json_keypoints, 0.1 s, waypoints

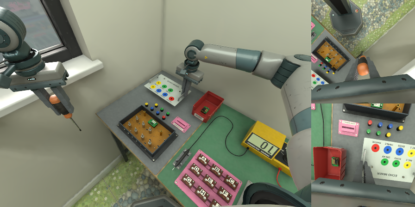R 640 -291 77, 1 0 -100, 82 57 1, 6. L 484 228 258, 0 0 -100, 0 100 0, 29. Base. Head -12 49. Camera 133 -17 629, 64 -14 -76, -21 -98 0
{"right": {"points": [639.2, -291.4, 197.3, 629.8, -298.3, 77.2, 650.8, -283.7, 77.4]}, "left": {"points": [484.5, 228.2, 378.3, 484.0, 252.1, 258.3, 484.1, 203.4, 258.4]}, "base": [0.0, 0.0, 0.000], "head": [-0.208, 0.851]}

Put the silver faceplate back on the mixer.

{"right": {"points": [618.5, -259.5, 226.0, 610.2, -265.5, 106.0, 626.7, -254.2, 105.9]}, "left": {"points": [484.7, 229.1, 378.2, 484.2, 238.6, 258.2, 484.3, 218.6, 258.3]}, "base": [0.4, -0.1, 0.000], "head": [-0.206, 0.851]}
